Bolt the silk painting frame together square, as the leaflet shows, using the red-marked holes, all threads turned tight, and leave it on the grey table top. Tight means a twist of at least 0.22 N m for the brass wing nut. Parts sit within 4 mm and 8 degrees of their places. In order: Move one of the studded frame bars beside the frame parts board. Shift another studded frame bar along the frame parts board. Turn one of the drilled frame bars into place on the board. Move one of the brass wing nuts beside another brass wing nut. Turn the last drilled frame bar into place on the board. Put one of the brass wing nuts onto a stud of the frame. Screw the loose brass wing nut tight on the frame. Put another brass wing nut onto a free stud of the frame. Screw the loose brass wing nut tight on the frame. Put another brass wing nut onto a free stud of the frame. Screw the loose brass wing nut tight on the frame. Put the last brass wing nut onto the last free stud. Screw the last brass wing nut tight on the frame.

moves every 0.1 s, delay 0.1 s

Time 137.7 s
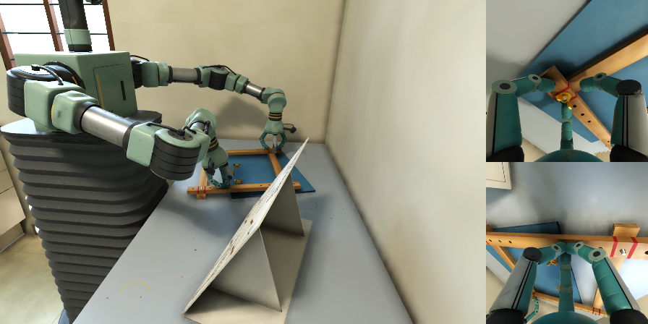C524 R485614458528595513417517554000t500491646i505502645m493502647e464555380 L538616545500600500508500400042t500529632i524485632m475484633e472536560

Ri497499499 L498498497500432500500
Rm504498498 L498498497501432500500
Rt500503498 L498498498501436500500
L498499499500454500500
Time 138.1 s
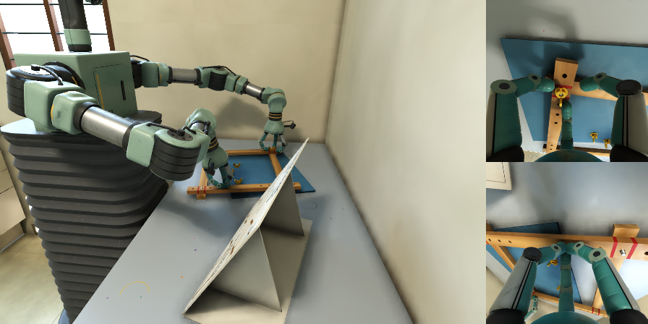C524 R485614458528595513417517554000t500491646i505502645m492502646e464555380 L537616544499600500575501434042t500529632i525485632m475485633e471537560

L498499499500474500500
hold
Ri498500499
Rt500503499
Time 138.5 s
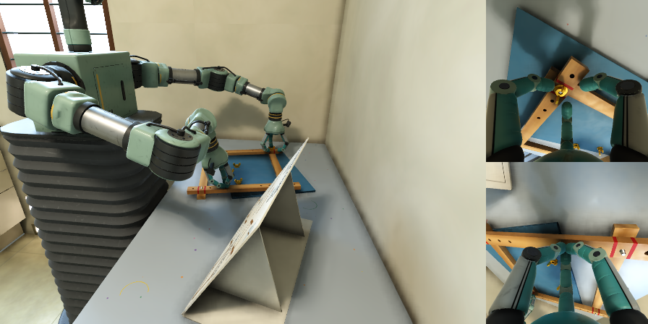C524 R485614458528595513417517554000t500490646i505502645m492502646e464555380 L537616544499600500592501461042t500529632i525485632m475485633e471538560

hold
Lt500494500i496503500m504503500
hold
Lm504503500
Lt500497500i496502500m505502500
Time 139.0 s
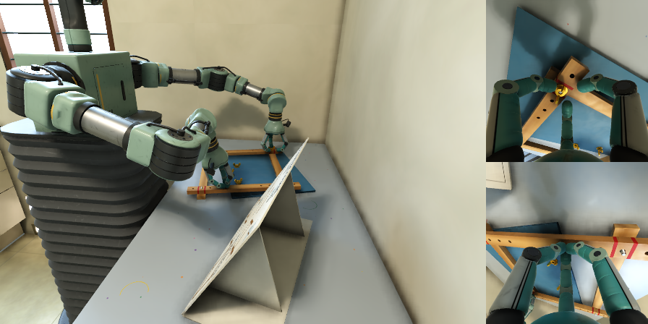C524 R486614458528595513417517554000t500491646i505502645m493502646e464555380 L537616544499600500592501461034t500524632i522487632m478488633e471538560

Lt500498500i496502500m505502500
Lt500497500i500500501m505502500
Lt500497500i501500500m504503500
Lt500497500m504503500
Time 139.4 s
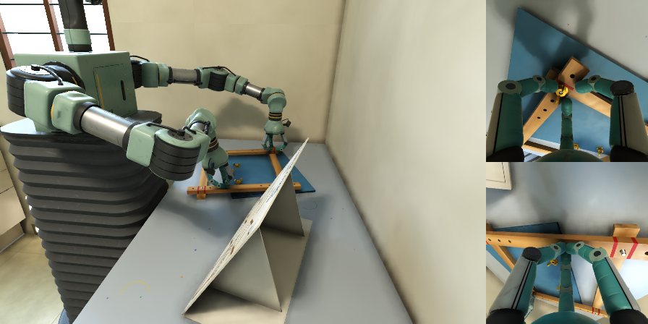C524 R485614458528595513417517554000t500491646i505502645m493502646e464555380 L537616544499600500592501461027t500521632i520488633m483490633e471538560

Rm503498498 Lt500497500m504503500
Lt500496500m505503500
Lt500496500m505503500
Lt500496500m505503500
